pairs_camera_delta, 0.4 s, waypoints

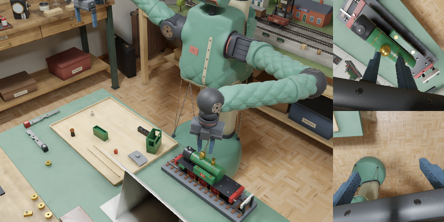R -411 -459 1810, 0 80 60, -79 -37 49, 110. L 139 135 1258, -1 80 60, 95 19 -23, 29. Base. Camera 1047, 1 -80 -60

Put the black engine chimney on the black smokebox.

R: position x=+0 y=+0 z=+0 | L: position x=+15 y=+4 z=-16 rotation rx=+0.3 ry=-23.6 rz=-17.7 grip=-3
